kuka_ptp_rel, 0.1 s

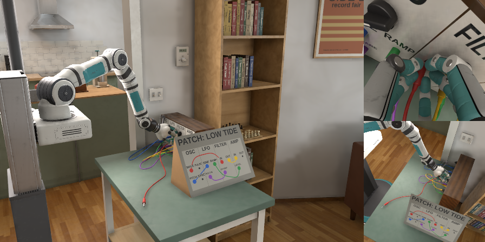R joints -27 66 91 39 -36 90, 742 239 131, 82 0 -57, -18 -95 -25, 18, tips 0 -16 147, 14 -5 146, 9 12 147, -10 16 147, -18 -4 147. Torso joints 796. Base. Camera -113 -1311 735, 48 83 -27, 86 -50 -1

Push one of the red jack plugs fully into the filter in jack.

PTP_REL {A1 -0.12, A2 -0.05, A3 0.44, A4 -0.18, A5 -0.33, A6 0.35}
GRIP(19.7)
SET_little({little_x 1.1, little_y -0.1, little_z 0.0})
